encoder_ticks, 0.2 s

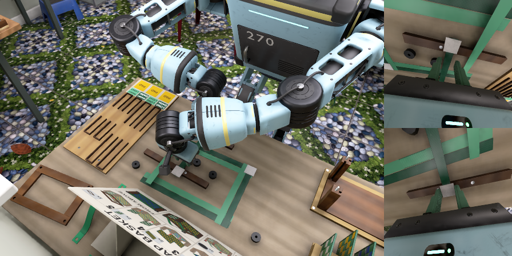R joints 100 30 -100 122 68 -82 95, 356 -89 24, 0 0 -100, 0 -100 0, 31. L joints 105 -13 -98 44 97 -86 57, 509 -89 38, -24 1 -97, 0 -100 -1, 30. Torso joints 404. Base. Camera 881 183 758, -53 -34 -78, -54 84 0
3188,2390,911,3435,2818,1109,3123,31,3244,1901,933,2549,3152,1071,2694,30,404,0,0,2048

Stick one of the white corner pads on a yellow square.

3187,2391,909,3435,2817,1111,3123,29,3243,1901,932,2550,3149,1076,2695,30,404,0,0,2048
